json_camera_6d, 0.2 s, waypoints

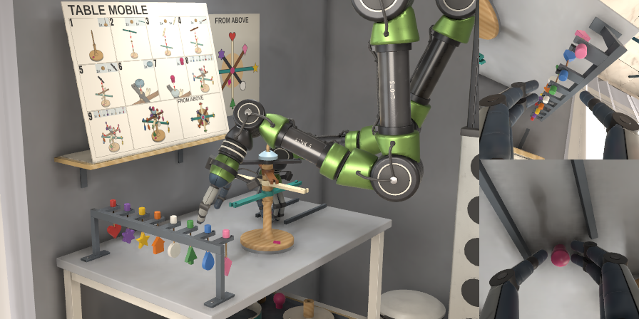R 92 172 2055, 1 98 22, 60 17 -78, 35, tips 0 -27 146, 12 26 147, -12 25 147. L -73 115 1536, -34 80 50, -32 40 -86, 63, tips 0 41 145, 12 -39 146, -12 -39 147. Base. Camera 1405, 0 -98 -22
{"right": {"position": [0.092, 0.172, 2.055], "rotation": [0.800, -0.136, 0.585, 0.600, 0.169, -0.782], "gripper": 0.035, "thumb": [0.000, -0.027, 0.146], "index": [0.012, 0.026, 0.147], "middle": [-0.012, 0.025, 0.147]}, "left": {"position": [-0.073, 0.115, 1.536], "rotation": [0.887, 0.447, -0.118, -0.317, 0.401, -0.859], "gripper": 0.063, "thumb": [0.000, 0.041, 0.145], "index": [0.012, -0.039, 0.146], "middle": [-0.012, -0.039, 0.147]}, "base": [0.000, 0.000, 0.000]}

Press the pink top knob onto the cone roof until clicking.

{"right": {"position": [0.092, 0.174, 2.057], "rotation": [0.804, -0.135, 0.578, 0.594, 0.178, -0.785], "gripper": 0.034, "thumb": [0.000, -0.027, 0.146], "index": [0.012, 0.026, 0.147], "middle": [-0.012, 0.025, 0.146]}, "left": {"position": [-0.073, 0.115, 1.534], "rotation": [0.886, 0.446, -0.127, -0.325, 0.401, -0.856], "gripper": 0.063, "thumb": [0.000, 0.041, 0.145], "index": [0.012, -0.040, 0.146], "middle": [-0.012, -0.039, 0.147]}, "base": [0.001, -0.001, -0.001]}
